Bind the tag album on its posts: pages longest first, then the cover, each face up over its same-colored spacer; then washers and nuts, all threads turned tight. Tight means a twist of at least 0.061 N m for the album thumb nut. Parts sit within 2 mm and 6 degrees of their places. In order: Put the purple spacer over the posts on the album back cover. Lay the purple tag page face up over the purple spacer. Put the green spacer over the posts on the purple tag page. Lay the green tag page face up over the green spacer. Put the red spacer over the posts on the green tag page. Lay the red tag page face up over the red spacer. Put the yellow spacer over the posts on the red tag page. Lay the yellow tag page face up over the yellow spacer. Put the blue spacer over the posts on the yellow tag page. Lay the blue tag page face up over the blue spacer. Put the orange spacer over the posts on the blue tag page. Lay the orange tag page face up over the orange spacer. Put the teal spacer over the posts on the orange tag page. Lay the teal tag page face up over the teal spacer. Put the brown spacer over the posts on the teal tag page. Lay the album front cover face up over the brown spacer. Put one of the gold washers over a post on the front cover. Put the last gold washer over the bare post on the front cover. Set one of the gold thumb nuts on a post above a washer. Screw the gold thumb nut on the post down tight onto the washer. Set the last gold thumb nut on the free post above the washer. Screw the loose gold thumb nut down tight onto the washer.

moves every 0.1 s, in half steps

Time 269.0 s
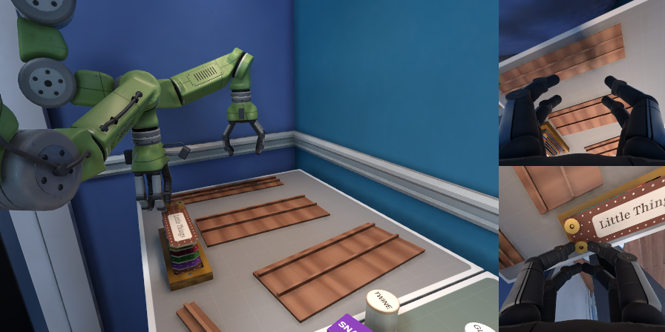C519 R444577407500600500502500400014t518485646i518515646m482506643r482494643e433529332 L494565477500600500600500499067t518542647i518458646m482458647r482542647e429516437

R499498502500520500500e501498502
R499500502500526500500
R499500502500528500500
R499498502500530500500
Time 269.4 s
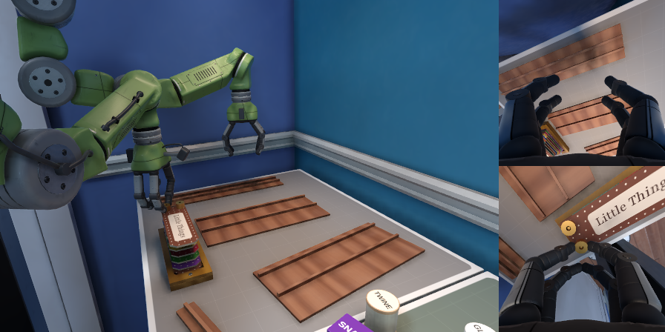C519 R444577408500600500483500401014t518485646i518515646m482506643r482494643e433529333 L494565477500600500600500499067t518542647i518458646m482458647r482542647e429515437

R499498502501528498500
R499498502501518498500
R500500500
Rt501513495i499480491
hold
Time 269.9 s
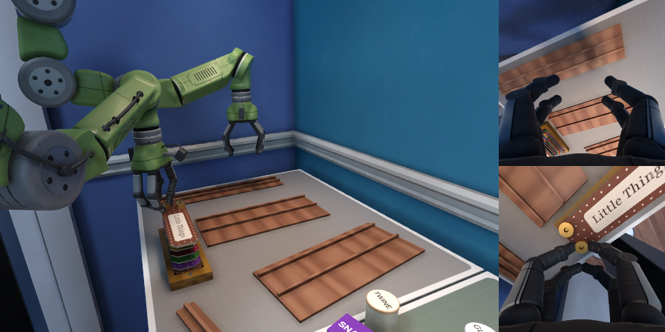C519 R445577409501600500473500404015t518484646i518515647m482506643r482494643e433530334 L494565477500600500600500499067t518542647i518458646m482458647r482542647e429515437

hold
R500500500500506500500
R500498500500512500500
R500498500502514501500
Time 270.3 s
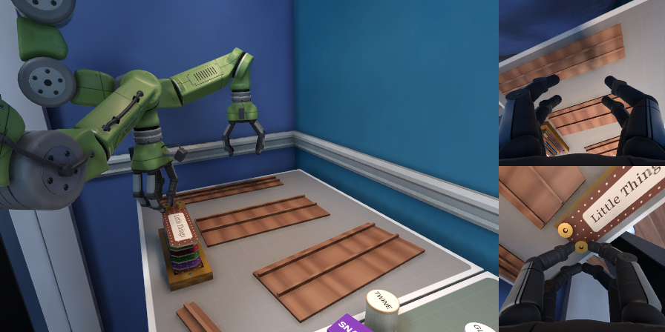C519 R445577409501600500468500405015t518484646i518515646m482506643r482494643e433530334 L494565477500600500600500499067t518542647i518458646m482458647r482542647e429515437

R500500500502514501500i499481492m500492496r500508496
hold
hold
hold
Rt500506497i500490496m500496498r500504498
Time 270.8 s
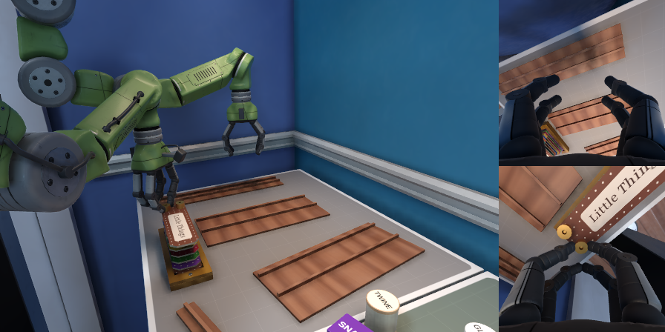C519 R445577409500600500463500407015t518484646i518515647m482506643r482494643e433530334 L494565477500600500600500499067t518542647i518458646m482458647r482542647e429515437

Rt499500500i500499500m500499500r500501500
Rt500499500i500501500m500501500r500499500
Rt500498500i500501500m500502500r500498500
Rt500498500i500502500m500502500r500498500
Rt500497500i500502500m500503500r500497500
Ri500503500m500503500r500497500
Rt500499500
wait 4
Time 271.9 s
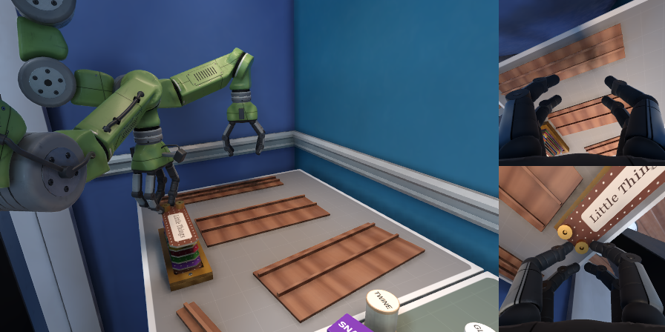C519 R445577409500600500463500407024t518480647i518520647m482511643r482489643e433530334 L494565477500600500600500499067t518542647i518458646m482458647r482542647e429515437

R499488498t500496500i500504500m500509502r500492502e501504504
R502476494t501490500i500510500m500517503r500484503
R515468477t501485500i500515500m500522503r500478503
R534468454t500483500i500518500m500523502r500477502
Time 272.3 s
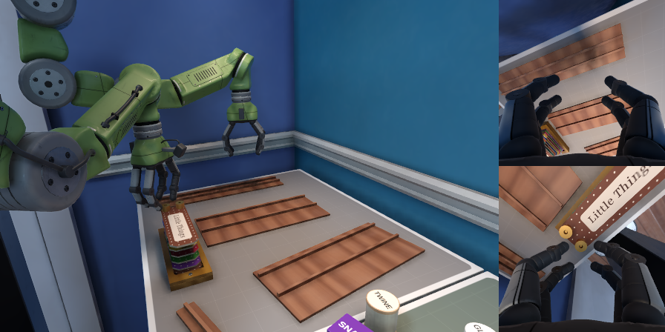C519 R446573407500600501463501407042t518471647i518529647m482525646r482476646e433530333 L494565477500600500600500499067t518542647i518458646m482458647r482542647e429516437

R552472430t500487500r500483501
R564476414m500510500
R567480411
R564482414
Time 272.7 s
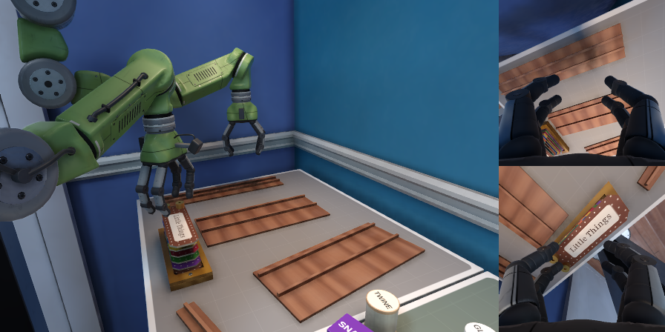C519 R458568392500600501463501407067t518458647i518541647m482541647r482459647e431526322 L494565477500600500600500499067t518542647i518458646m482458647r482542647e429516437

R552486428r500499500
R541488443
R530492463
R517496476
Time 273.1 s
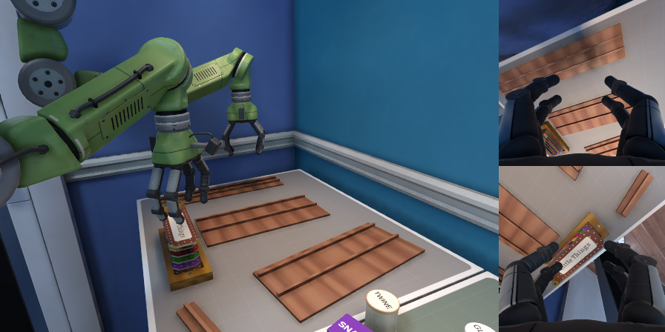C519 R467565380500600501463501407068t518458647i518541647m482542647r482459647e426523317 L494565477500600500600500499067t518542647i518458646m482458647r482542647e429516437

R508498488
hold
hold
hold
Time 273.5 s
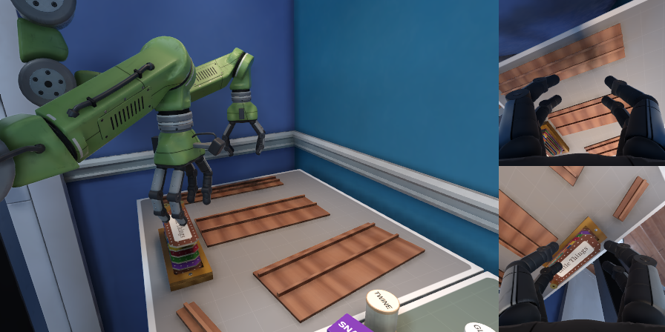C519 R469565378500600501463501407068t518458647i518541647m482542647r482459647e426522317 L494565477500600500600500499067t518542647i518458646m482458647r482542647e429516437

hold
hold
hold
hold
